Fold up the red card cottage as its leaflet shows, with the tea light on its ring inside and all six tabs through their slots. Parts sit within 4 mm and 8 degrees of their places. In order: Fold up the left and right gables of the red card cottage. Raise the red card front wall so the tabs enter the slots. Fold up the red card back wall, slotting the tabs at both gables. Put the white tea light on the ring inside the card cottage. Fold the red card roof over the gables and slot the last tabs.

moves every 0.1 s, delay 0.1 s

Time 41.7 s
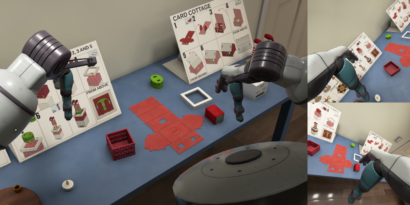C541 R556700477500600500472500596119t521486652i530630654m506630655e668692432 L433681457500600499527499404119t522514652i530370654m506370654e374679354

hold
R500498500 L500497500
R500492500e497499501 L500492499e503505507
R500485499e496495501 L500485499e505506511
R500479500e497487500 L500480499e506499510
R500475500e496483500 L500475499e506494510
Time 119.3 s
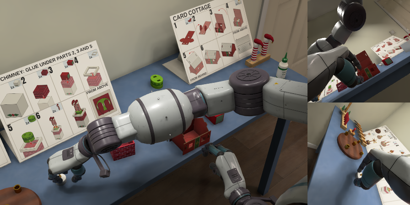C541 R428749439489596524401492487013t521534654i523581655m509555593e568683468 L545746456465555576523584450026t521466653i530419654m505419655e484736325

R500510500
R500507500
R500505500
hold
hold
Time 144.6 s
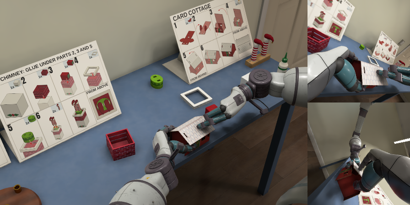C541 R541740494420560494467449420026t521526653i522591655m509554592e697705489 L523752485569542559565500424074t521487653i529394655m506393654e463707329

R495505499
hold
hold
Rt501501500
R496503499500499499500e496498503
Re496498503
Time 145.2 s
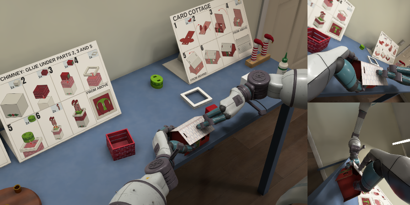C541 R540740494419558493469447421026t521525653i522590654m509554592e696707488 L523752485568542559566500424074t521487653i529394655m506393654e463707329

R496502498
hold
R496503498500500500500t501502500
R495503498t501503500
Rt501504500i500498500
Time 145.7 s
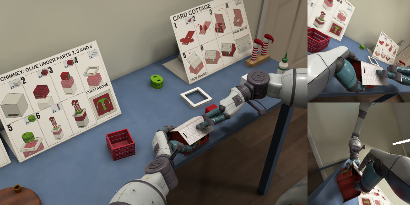C541 R540740493419559493469448421027t521524653i522589654m509554592e695706489 L523752485568542559566500425074t521487653i529394655m506393654e463707329

R495503498t501507499i501495499m500500498
R495503498m500500496
R495503497
Rm500500496
Ri500497500m500500497 Lt502482499i500513499
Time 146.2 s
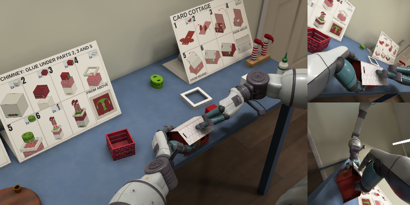C541 R539740493419558493469448421027t521524653i522588654m509554589e695706489 L523752485568542559566500425073t521487653i529394655m506393654e463707329

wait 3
Lt502484499i500513500m500509499
R496503498m500500499
Li500512500
Lt502485500
R495503498
Rm500501499
hold
R496503498 Lt502484499i500513500
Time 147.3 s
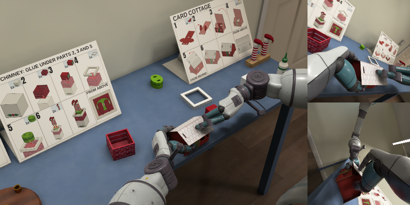C541 R539740492419559493469448420027t521524653i522589654m509555584e695706489 L523752484568542559566500424074t521487653i529394655m505393654e463707329

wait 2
R497503499
Rm500500499
R498503500
R499503501
R499503501
R499502501
hold
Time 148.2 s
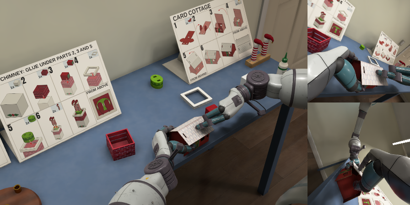C541 R539740493419559492469448421026t521525653i522589654m509555584e695707489 L523752485568542559566500424073t521487653i529394655m505393654e463707329

Ri500495500
hold
Rm500500499
Rt500504500i500497500 Lt502487500i500510500m500507500
Rt500502500i500498500 Lt501496500i500503500m500502500
Ri500499500m500500502 Lt500501500i500499500m500499500
Rt500501500m500499503
Rm500499504 Lt500501500
Ri500500499m500500503 Lt500501500i500499500m500499500
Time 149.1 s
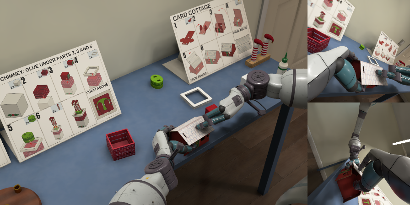C541 R540740493419558492470448421026t521525653i522590655m509554585e695707489 L523752485569542559565500424077t520489653i529391655m505391654e463707329

Rt499500500m500500503 Lt500503500i500498500m500497500
Rm500500503 Lt501509500i500493500m500493500
Rt500501500i500497500 Lt501513500i500490500m500491500
Rt501505500i501494500m499500500 Lt501509500i500493500m501495500
Rt501505499m500500498 Li500499500m501499500
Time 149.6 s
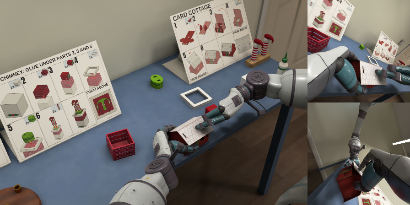C541 R539740493419559492470448420026t521525653i522590654m509554589e695707489 L523752485569542559565500424096t521499653i529383655m505382655e463708329

Ri501494499m500500497
Rm500500497 Lm500501500
R500502501m500500496
Rt500502500i500496500
Rm500501498
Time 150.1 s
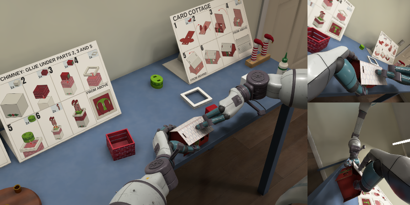C541 R540740493419558492470447421024t521527653i522590654m509554585e695707489 L523752485569542559565500424098t521501653i529383655m506383654e463708329

R500501501
Rt500501500i500497499 L499500499
Rt500499500m500500501 L497500498
Ri500498499m500499503 L492498494
Ri500498500 L486496489
Rt501503500i501496500 L480495484
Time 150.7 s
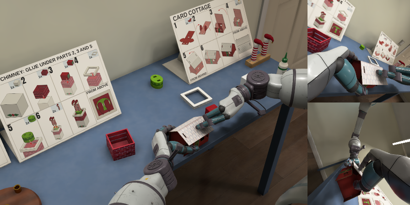C541 R540740493419558492470447421025t521527653i522590654m509555585e695707488 L522752484569542559565500424098t521501653i529383655m506383654e463707328

Rt501505500i501494500m500500499 L479494481
Rm500501498 L486494479
Ri501493499m500501497 L496495478
Rt500502499i500495499 L507496478
Rt500501499i500496499 L514496479
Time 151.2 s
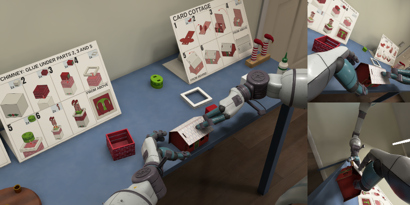C541 R540740493419559492470447421024t521528653i522590655m509555584e695707488 L514749473568542559566500424098t521501653i529383655m506383654e461701316

Rt500500499i500497500m500500501 L518498482
Ri500498500m500499503 L518499488
Rt500500501m500499504 L517500493
Rm500500504 L514500497
Rt500499501i500498500m500500503 L511500501e501502505
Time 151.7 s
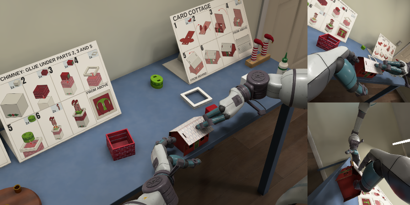C541 R540740493419559492470447421024t521527653i522590655m509554586e695707489 L523747465568542559566500424098t521501653i529383655m506383654e463704309

L508500504
Rm500500502 L506500505
Ri500499500 L506501505
Rm500500502 L506501505i501501500
L507501505
